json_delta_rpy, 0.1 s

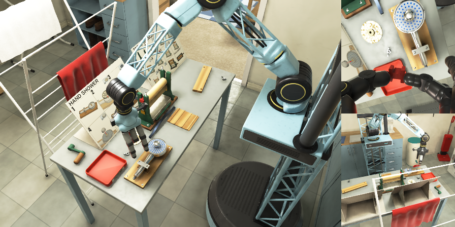R 604 428 210, 6 -7 -100, -89 45 -8, 22, tips 0 -26 158, 30 95 176, 0 19 160, -30 95 176. Camera 64 1009 1160, 34 -60 -73, -87 -49 0

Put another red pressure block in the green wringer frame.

{"arm": {"position": {"x": 4.6, "y": -23.1, "z": 7.1}, "rotation": {"roll": 0.0, "pitch": -0.1, "yaw": -2.8}, "grip": 0.04}}
